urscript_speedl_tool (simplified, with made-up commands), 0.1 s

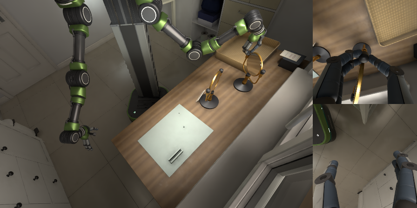R -580 956 370, 0 100 0, -11 0 -99, 126, tips 0 -75 146, 12 74 147, -12 74 147. L 516 709 816, 0 100 0, 97 0 24, 12, tips 0 15 143, 12 -15 145, -12 -14 145. Base. Camera 946, -11 83 54, 99 13 0

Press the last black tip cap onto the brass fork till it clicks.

right: speedl(in_tool([0.005, 0.000, -0.001, 0.00, 0.00, 0.00]), a=5)
right: rq_move(0)
right: set_thumb([0.000, 0.000, 0.000])
right: set_index([0.000, 0.000, 0.000])
right: set_middle([0.000, 0.000, 0.000])
left: speedl(in_tool([-0.003, 0.004, -0.031, 0.00, 0.00, 0.00]), a=5)
left: rq_move(255)
left: set_thumb([0.000, 0.000, 0.000])
left: set_index([0.000, 0.000, 0.000])
left: set_middle([0.000, 0.000, 0.000])
set_base([0.000, 0.000, 0.00])
